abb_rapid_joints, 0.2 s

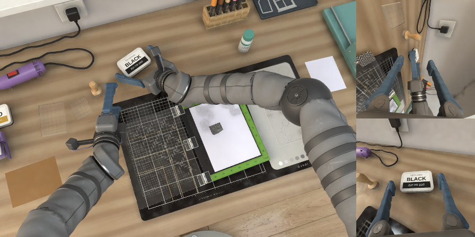R joints 78 27 -125 62 8 -25 -59, 801 -242 777, 82 11 -56, 14 -99 0, 124. L joints 95 -5 -147 73 1 -32 64, 716 -108 851, 71 -50 -50, 41 -28 87, 70. Camera 345 -25 1768, 22 -20 -95, -61 -79 3
T_ROB_R: MoveAbsJ [77.9,27.4,-124.7,61.6,8.3,-24.9,-59.4], vmax, fine, tool0;
T_ROB_R: g_MoveTo 123.8;
T_ROB_L: MoveAbsJ [95.3,-4.6,-146.7,73.4,0.8,-32.4,63.8], vmax, fine, tool0;
T_ROB_L: g_MoveTo 70.3;

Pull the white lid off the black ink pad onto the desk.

T_ROB_R: MoveAbsJ [77.8,27.4,-124.6,61.6,8.2,-24.9,-59.3], vmax, fine, tool0;
T_ROB_R: g_MoveTo 83.8;
T_ROB_L: MoveAbsJ [95.3,-4.6,-146.7,73.4,0.7,-32.3,63.8], vmax, fine, tool0;
